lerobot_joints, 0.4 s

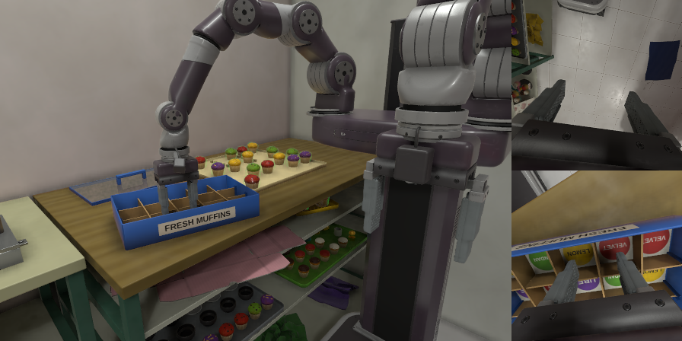R joints 22 43 31 76 -1 30 84, 467 -355 56, 0 -1 -100, 96 -27 0, 60. L joints -2 32 12 101 0 36 2, 467 175 172, 0 0 -100, 0 100 0, 94. Torso joints 746. Base. Camera 849 275 358, -69 -66 -28, -69 72 -2
{"right_j1.pos": 22.2, "right_j2.pos": 42.8, "right_j3.pos": 30.7, "right_j4.pos": 76.2, "right_j5.pos": -0.5, "right_j6.pos": 29.9, "right_j7.pos": 84.2, "right_grip.pos": 64, "left_j1.pos": -1.9, "left_j2.pos": 31.7, "left_j3.pos": 11.7, "left_j4.pos": 100.7, "left_j5.pos": -0.1, "left_j6.pos": 36.0, "left_j7.pos": 2.0, "left_grip.pos": 100, "t1.pos": 745.6, "forward.pos": 0.0, "left.pos": 0.0, "turn_left.pos": 0.0}

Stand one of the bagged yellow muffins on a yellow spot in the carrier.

{"right_j1.pos": 29.7, "right_j2.pos": 31.2, "right_j3.pos": 33.5, "right_j4.pos": 86.9, "right_j5.pos": -0.4, "right_j6.pos": 28.2, "right_j7.pos": 76.6, "right_grip.pos": 64, "left_j1.pos": -2.0, "left_j2.pos": 31.6, "left_j3.pos": 11.7, "left_j4.pos": 100.7, "left_j5.pos": -0.1, "left_j6.pos": 35.9, "left_j7.pos": 2.0, "left_grip.pos": 100, "t1.pos": 745.5, "forward.pos": 0.0, "left.pos": 0.1, "turn_left.pos": 0.0}
